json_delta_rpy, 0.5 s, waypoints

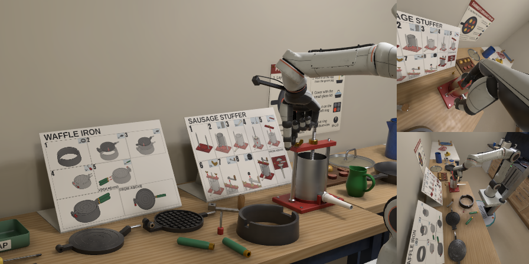R 554 -63 237, 1 0 -100, 50 -86 1, 24, tips 21 34 176, 21 97 177, 9 61 105, -14 57 94, -31 56 84. Base. Camera -680 1251 691, 77 -59 -24, -60 -80 4

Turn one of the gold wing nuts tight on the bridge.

{"arm": {"position": {"x": 22.0, "y": -32.8, "z": -2.1}, "rotation": {"roll": 0.1, "pitch": 0.3, "yaw": -3.3}, "thumb": {"thumb_x": 0.1, "thumb_y": 0.1, "thumb_z": 0.0}, "index": {"index_x": 1.1, "index_y": 1.7, "index_z": 0.8}, "middle": {"middle_x": -0.1, "middle_y": 0.3, "middle_z": -0.4}, "ring": {"ring_x": -0.1, "ring_y": 0.2, "ring_z": -0.3}, "little": {"little_x": 0.3, "little_y": 0.0, "little_z": 0.0}}, "base": {"forward": 0.1, "left": 0.1, "turn_left": 0.0}}
